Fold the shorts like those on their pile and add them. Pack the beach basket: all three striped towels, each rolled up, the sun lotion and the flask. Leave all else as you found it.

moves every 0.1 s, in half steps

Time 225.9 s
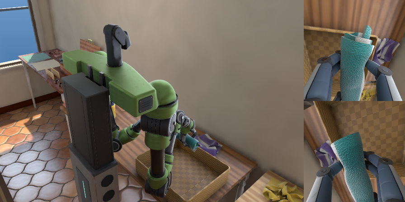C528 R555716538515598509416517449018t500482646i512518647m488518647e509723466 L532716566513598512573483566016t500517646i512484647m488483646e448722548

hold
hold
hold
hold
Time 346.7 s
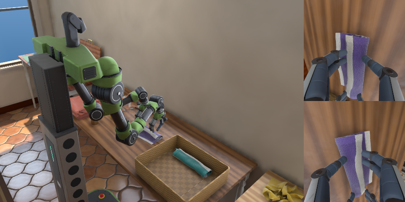C528 R510755624474594478428467440035t500473645i512525647m488526646e466717554 L484756653474594478572533561035t500526645i512474647m488474647e407717623

hold
hold
R498498500 L498500500
hold
hold
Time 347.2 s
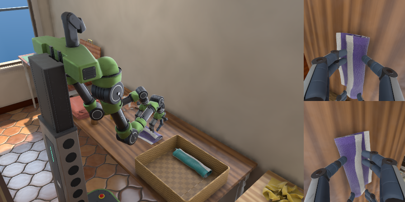C528 R510756624473594478428465440035t500473645i512525647m488526646e466717555 L484756653474594478572534560035t500526645i512474647m488474647e407717623

R504498504 L502500502
R511500509 L506500505
R519504514 L511504509500500502500
R522508516 L515508512
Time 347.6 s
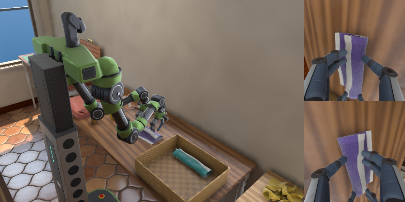C528 R511756625473594478428465440035t500473645i512525647m488526646e467716556 L485756653474594478572534560035t500526645i512474647m488474647e408717624

R517514514 L513512509
R511518509 L507518507
R502526502 L502526502
R500530500500500500500 L498532500
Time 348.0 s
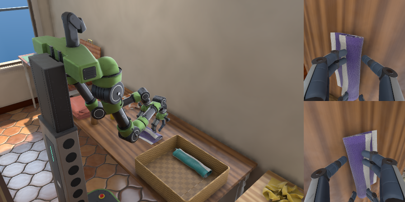C528 R514759627473594478428465440035t500473645i512525647m488526646e469715558 L486760655473594477572535560035t500526645i512474647m488474647e410716625

R498532498 L498532498
R498528500 L498528498
R498524498 L498522498
R498518500 L498516498
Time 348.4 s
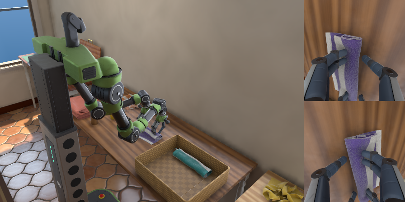C528 R514764627473594478428465440035t500473645i512525647m488526646e468715558 L486764655473594477572535560035t500526645i512474647m488474647e409716624

L498510498
hold
R498502498m500499501 L498502500
hold
Lm500501500
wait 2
R496502496498500500500t500505500i500495500m500494500 L496500498500500500500t500495500i500505500m500506500
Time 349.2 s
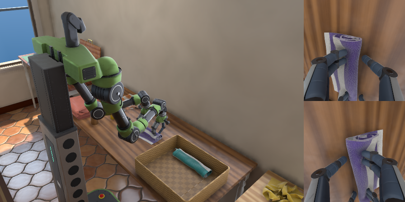C528 R514765627473594478428465440035t500473645i512526646m488525647e468715558 L486765655473594477572535560035t500526645i512474647m488474647e409716624

R494502495498500502500 L494500495498500502500
R493500493t500505500m500494500 L492500495t500495500i500505500
R493500493t500505500i500496500m500494500 L492500495t500495500i500505500m500506500
R493500493t500505500i500496500m500494500 L492500495t500495500i500505500m500506500
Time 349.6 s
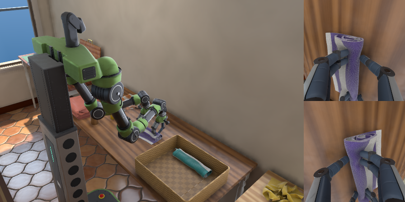C528 R513765627472593477429464440025t500479645i512521646m488520647e468715558 L486765654472593477571536560026t500521645i512478647m488478647e409716624

R493500493502500496500t500505500i500496500m500494500 L493500493502500498500t500495500i500505500m500506500
R491498493507500491500t500505500i500496501m500494500 L493496493507500491500t500495500i500506500m500506500
R491496491512500483500t500505500i500497501m500494500 L491494493514500485500t500494500i500506500m500507500
R489492489519500476500t500505500i500496501m500494500 L489492491521500476500t500494499i500506499m500507499
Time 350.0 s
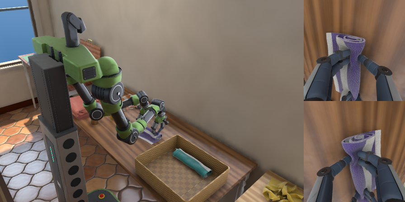C528 R512764626475595480427468439013t500485646i512516647m488514647e466717555 L485764654476595479572532561016t500516646i512483647m488483648e406718623

R489490489523500472500t500505500i500495500m500494500 L489490491523500472500t500493499i500507499m500508499
R491492491518500478500t500506500i500495500m500494500 L491492493518500478500t500493499m500508499
Rt500507499i500494499m500493499 Lt500498499i500506499
Rt500502499i500494500m500492499 Li500506500m500505499
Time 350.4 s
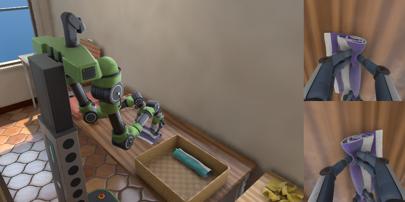C528 R511763625487599489424483437007t500487647i512512647m488511648e460720547 L484763653487599489575517564011t500515647i512486647m488487648e398720619

Ri500494500m500496499 Li500506500m500503499
Ri500493499 Li500507500
Ri500492498 Lt500497499i500508499
Ri500492499 Lt500496498i500504498m500504498
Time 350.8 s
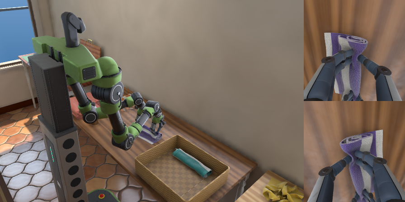C528 R511763625488599490424484437008t500485647i512510648m488510648e460720547 L484763653488599489575516564012t500517647i512489648m488488648e397720618

Rt500510496i500493497m500492497 Lt500486494i500511494m500512495
Rt500519491i500486493m500485493 Lt500477489i500517491m500518492
Rt500527486i500480489m500479490 Lt500473486i500521490m500521490
Rt500527485i500479489m500479489 Lt500475487i500519491
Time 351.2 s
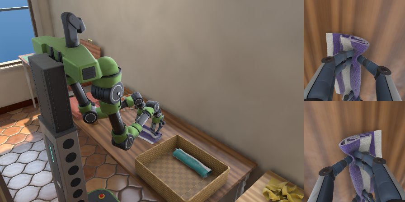C528 R511763625488599490424484437003t500488646i512508647m488507647e460720547 L484763653488599489575516564005t500514645i512492646m488490646e397720618

hold
R500500498t500525487i500480490
Rm500480490
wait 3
R498498498505500494500 L498498500505500494500
R498494498511500487500 L496494498511500487500
R494488495518500478500 L494488495518500478500
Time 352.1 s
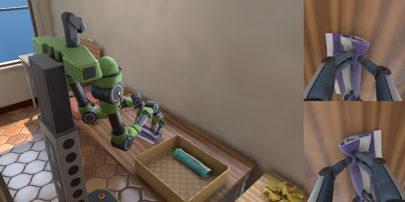C528 R511763625491599493424489436002t500488645i512507647m488507647e459720546 L484763653491599492576511564005t500514645i512492646m488491646e396721618

R493484493525500470500 L491484493525500470500
R489482489528500467500 L489482491528500467500
R487480489530500465500 L485480488530500465500
R483480486530500463500 L483480486530500463500
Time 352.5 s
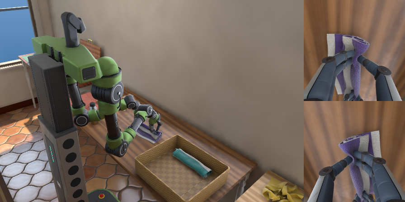C528 R510760624509599508424512437002t500488646i512507647m488507646e452722535 L483760652509599508576488564005t500514645i512493646m488491646e384723613

R480482484530500463500 L480482484532500463500
R478484480530500463500 L478484484532500463500
R474488477530500463500 L474488481530500465500
R472492475530500463500t500526486 L472492479530500465500
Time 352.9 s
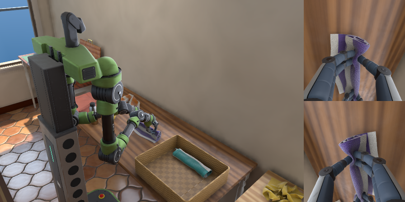C528 R507757622530593524429538441001t500487646i512506646m488506646e445723521 L480757649529593525571462560004t500514645i512494645m488492646e369723609

R470496475530500463500 L470496475530500463500
R469500473530500465500 L469500473532500463500
R465500470530498465500 L465502472530502465500
R465504470530498467500 L465502472530502467500
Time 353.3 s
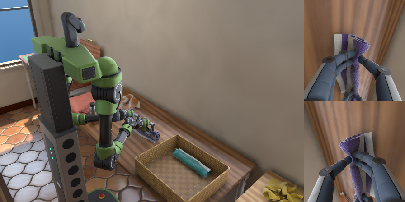C528 R503757618545582537437558448001t500487646i512506646m488506646e442721506 L476757646544581538562442553004t500514645i512494645m488492645e354720609

R465506470525498469500 L465506472525502469500
R467514472521500474500 L469514473521500474500
R469522475516500482500 L470522475516500480500
R474526479511500487500 L476524479512500485500
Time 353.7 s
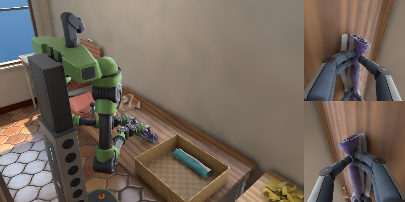C528 R497759613556568547448574456001t500487646i512505646m488505646e443718497 L470759641557567547552426543004t500514645i512494645m488493645e346718613

R482524484509500491500 L481524486509500491500
R489516489 L489514491505500494500
L494508495
R498502498502500498500
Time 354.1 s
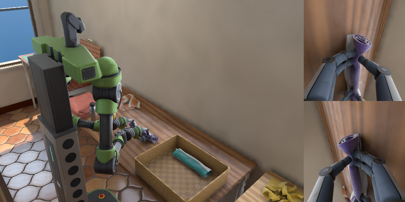C528 R496761612558565549450576459001t500487646i512505646m488505646e444717494 L469761640559564549549423541004t500514645i512494645m488493645e344717615

hold
hold
hold
R498500498491500509500t500524488i500485493m500485493 L496500500493500509500t500477489i500514494m500515494
R496498496484500518500t500514493i500495497m500495497 L494498497484500518500t500487494i500505497m500506497
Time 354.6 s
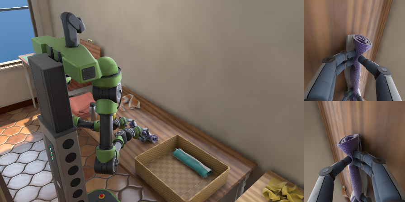C528 R495761612558565549450576458001t500487646i512505646m488505646e444717494 L469762640558565549550424542004t500514645i512494645m488493645e344717615

R495496493477500526500t500502498i500506500m500506500 L492498495477500526500t500498499i500495501m500496501
R493498493477500530500t500497500i500509501m500510501 L493498493475500530500t500502500i500491501m500493501
R493498493475500530500t500496500i500509501m500509501 L493498493475500530500i500492501m500494501
R492498495477500530500i500506501m500506501 L495498493477500528500i500494501m500496500
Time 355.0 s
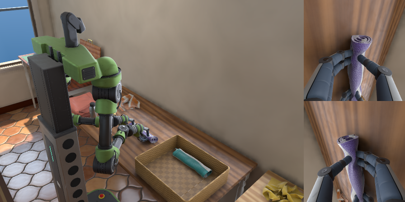C528 R494762611547579539439561449012t500485646i512514647m488514647e442718496 L467762639547579539561439551014t500516645i512486646m488486647e345717613

R494498497482500520500i500502500m500502500 L496496496484500520500i500498500m500497500
R494498499m500499500 Lm500500499
Rt500501500i500499500 Li500501500m500501500
R498498500500500502500 L498500498
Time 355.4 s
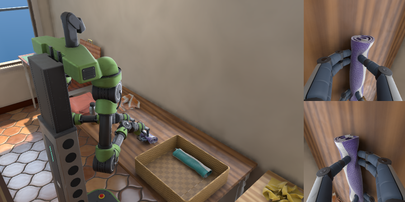C528 R494762610540586533434552445016t500483646i512516647m488516647e442718498 L467762638540586533566448555016t500517645i512484647m488484646e347718612

Ri500499500 Lt500499500
Lt500495499i500503499m500503499
Lt500493497i500505498m500505498
R496500498498500502500t500492500i500508500m500508500 L496498498498500502500t500495498i500504499m500503499
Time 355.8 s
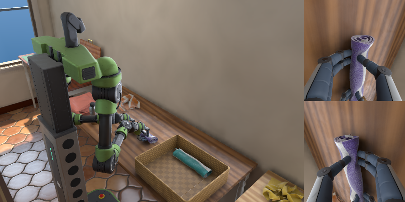C528 R493762610539586533434551445014t500484646i512515647m488515647e442718498 L467762638539586533566448555011t500514645i512486646m488486646e347718612

R493500493493500507500 L492498495493500507500t500502500i500498500m500498500
R489498491491500511500 L489498493489500511500t500509501i500492500m500493500
R487498489488500515500 L487498489488500515500t500510501i500491500m500491500
R487498489488500515500 L487498489488500515500t500509501
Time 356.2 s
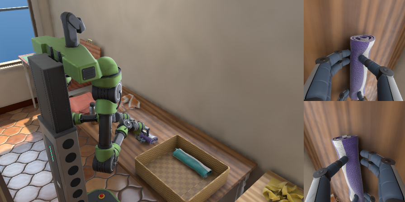C528 R492762609536588530432547443029t500476646i512523647m488522647e442718499 L465762638536588530568453557019t500518645i512482646m488482646e347718611

R485498488486500515500 L487498487488500515500t500504501m500496501
R487498491489500513500 L489498491489500513500
hold
R496498496
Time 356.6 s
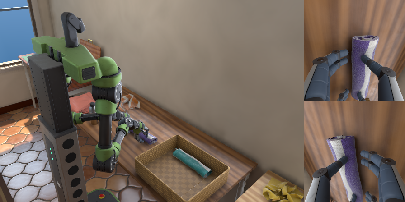C528 R490762607528593523429537440030t500476646i512523647m488523647e441719500 L463762636528593524571463560030t500524646i512477646m488477647e349719611

hold
L498498498
hold
Rt500496500i500503500m500504500 Lt500503500i500496501m500497500
R500496500500500502500t500488500i500512500m500512500 L500496500498500502500t500512500i500488501m500488500
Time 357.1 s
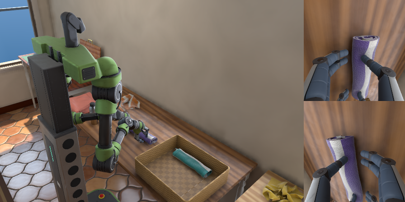C528 R490761607528593523428536440031t500475646i512524647m488524647e441719500 L463762635528593523571464560031t500525646i512477646m488476647e349719611

R500490500498500504500t500480500i500520500m500520500 L500490500498500504500t500520499i500480500m500480499
R502484502495500508500t500476500i500525500m500525500 L504484502495498508500t500525500i500475500m500475500
R504478502493500509500t500477499i500524499m500524499 L504478502493498509500t500523499i500476499m500477499
R506476505491500509500t500485499 L508476505491498509500
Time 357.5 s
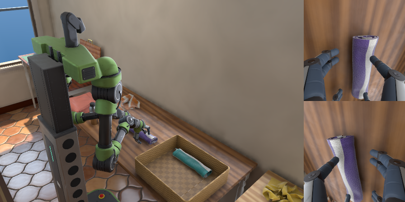C528 R490760607525594522428533440075t500453646i512545647m488545647e441719502 L463760636526594522572466561075t500547646i512455647m488454647e351719610

R506478505491500511500m500508499 L507478507491498511500
R505480507491500511500t500497500i500503500 L507480507491498511500t500503500i500497500m500497500
R505482507491500511500 L509480507491500511500
R509482509491500511500 L511482507491500511500
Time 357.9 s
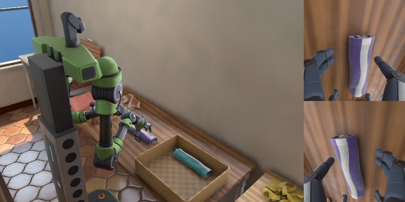C528 R491756608519597516426525438098t500442645i512557647m488557646e442721507 L464756637519597516573475563098t500558645i512443646m488443646e356721609

R511484511491500511500 L513482509491500511500
R513484513491500511500 L515486510491498511500
R515486514491500511500 L517486512491498511500
R514488516491500511500 L519488512489498511500
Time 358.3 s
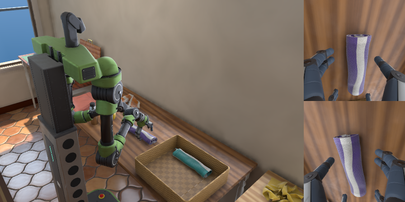C528 R493754610514598512424518437098t500442645i512557647m488557646e443722514 L466754638513598512574482565098t500558646i512443647m488443646e364722609

R516490516489500511500 L519490514491498511500
R516492518491500511500 L519492512491498511500
R516494518491500511500 L519496512491498511500
R516500518491500511500 L519502512491498511500
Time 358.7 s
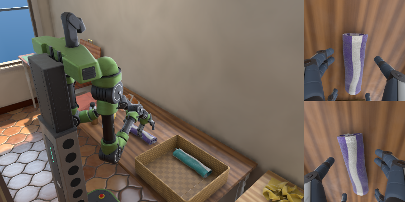C528 R496753613506600505423508436098t500442645i512557647m488557646e446723523 L470753640506600506574492566098t500558646i512443647m488443646e372723610

R514506516491500511500 L519506514491496509500
R515508514493500509500 L517508512491496507500
R511508511495500508500 L513508509493498505500
R508506505 L508506505
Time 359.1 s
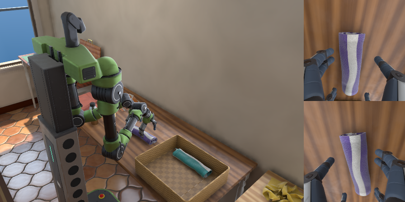C528 R498754615501600501423501436098t500442645i512557647m488557646e449723529 L473754642501600501573499568098t500558646i512443647m488443646e378723611

R502502502
L500500500500500502500
hold
hold
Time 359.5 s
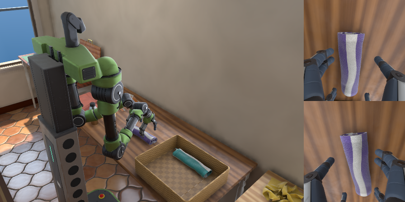C528 R499754616500600500423500436098t500442645i512557647m488557646e449723530 L473755643500600500573500568098t500558646i512443647m488443646e380723612

hold
R496504498 L494502495500498500500
R494508497 L491506491500496500500
R492516495 L486514484500494500500
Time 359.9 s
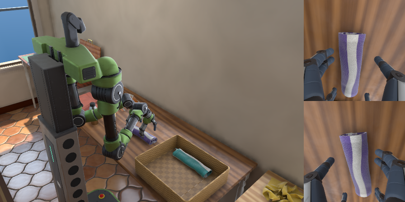C528 R498755616500600500423500436098t500442645i512557647m488557646e449723529 L473755642500600500573500569098t500558646i512443647m488443646e379723612

R490520495 L484522482500492498500
R492526495 L485528486500492498500
R494530497 L491532491
R496534498 L494534495500496500500
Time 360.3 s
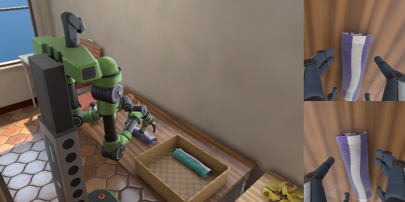C528 R497760615500600500423500436098t500442645i512557647m488557646e448723528 L471760640500600500570500572098t500558646i512443647m488443646e376723611

R498536498 L498534498
R498532498 L498532500
R498526498 L498526500
R498522500 L498522500
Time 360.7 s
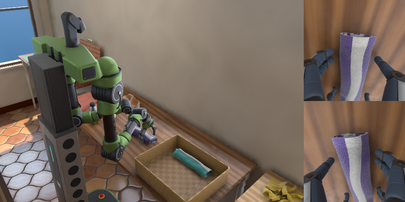C528 R497765615500600500423500436098t500442645i512557647m488557646e448723526 L471765640500600500569500572098t500558646i512443647m488443646e375723611

R498518500 L498518500
L500512498
hold
L498502498
